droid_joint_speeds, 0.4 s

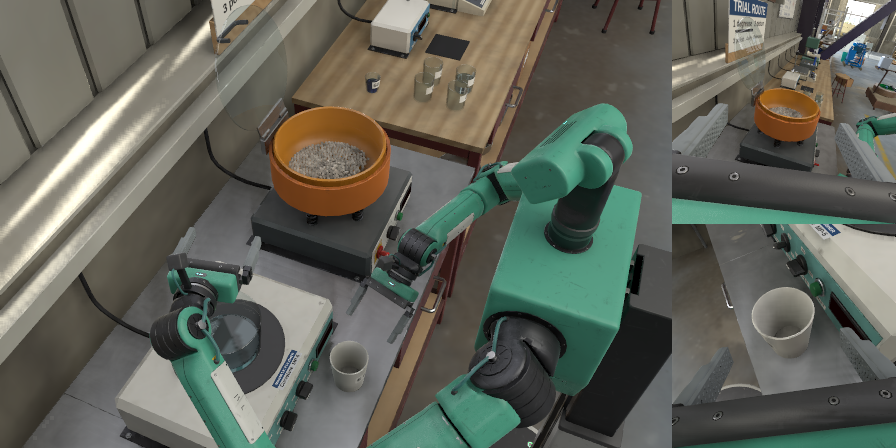R joints 27 39 -64 129 -139 48 0, 391 19 145, 23 77 -60, 96 -29 0, 110. L joints 52 46 -18 100 -59 66 -38, 609 216 558, 21 -97 -9, -98 -21 1, 110. Torso joints 783. Camera 123 825 1438, 27 -61 -74, -92 -40 -1

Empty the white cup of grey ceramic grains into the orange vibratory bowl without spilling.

[0.03, 0.16, 0.09, 0.18, 0.12, 0.05, 0.03, 0.00, 0.00, 0.00, 0.00, 0.00, 0.00, 0.00, 0.00, 0.00, 0.000]
